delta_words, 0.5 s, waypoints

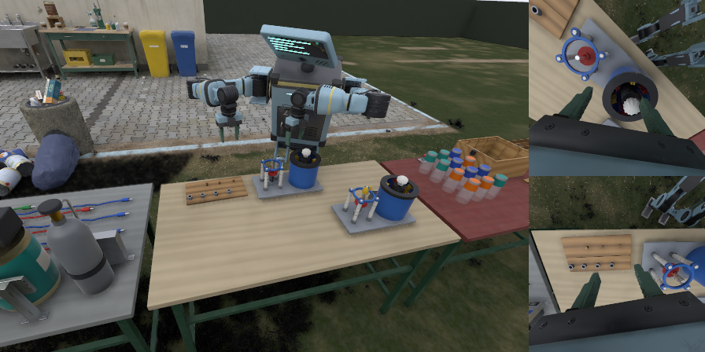R -140 561 1051, 0 100 -1, 89 1 45, 60. L 171 564 1068, 0 100 0, 74 0 68, 83. Base. Camera 833, 3 59 80, 100 -4 0

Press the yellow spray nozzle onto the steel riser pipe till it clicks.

R right 1 up 1 tipaway 1 L right 110 down 30 near 10 tipnear 1 cw 7 B500500500
